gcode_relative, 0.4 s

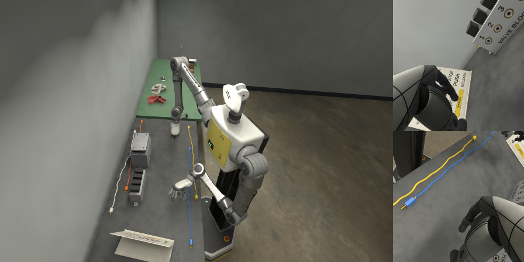R 181 -479 1010, -5 -45 -89, 31 84 -44, 21, tips 15 25 122, 17 76 124, 7 47 80, -11 44 72. L 365 38 967, 33 45 -83, -94 12 -31, 21, tips 15 -25 122, 17 -77 124, 7 -47 80, -11 -43 72. Base. Camera 642 624 2108, -39 -65 -65, -90 43 10

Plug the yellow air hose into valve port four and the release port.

T1 G91 G1 X-91.7 Y-53.1 Z-12.3 A-6.6 B-4.3 C-31.7 S20.5
T2 G91 G1 X-51.7 Y-8.5 Z-10.1 A7.4 B5.0 C-2.8 S20.9
